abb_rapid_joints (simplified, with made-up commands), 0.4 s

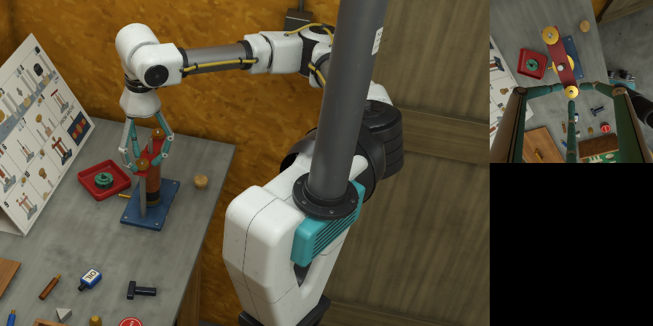R joints 73 47 -78 115 79 -95 -93, 530 -185 1009, 0 0 -100, -94 35 0, 39, tips 0 -26 200, 23 13 200, -22 13 199. Torso joints 467. Base. Camera -365 636 2078, 45 -60 -66, -76 -65 8
MoveAbsJ [73.0,47.4,-77.6,115.0,79.3,-94.8,-93.4], v10, fine, tool0;
g_MoveTo 38.7;
Set_thumb [0.0,-26.0,199.9];
Set_index [22.6,12.8,199.6];
Set_middle [-21.7,12.8,199.4];
Set_torso [467.4];
Set_base [0.0,0.0,0.0];

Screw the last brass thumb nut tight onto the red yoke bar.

MoveAbsJ [74.7,47.8,-80.9,115.0,79.5,-92.4,-153.3], v40, fine, tool0;
g_MoveTo 38.8;
Set_index [23.0,13.0,199.3];
Set_middle [-21.8,12.9,199.4];
Set_base [0.0,0.1,0.0];
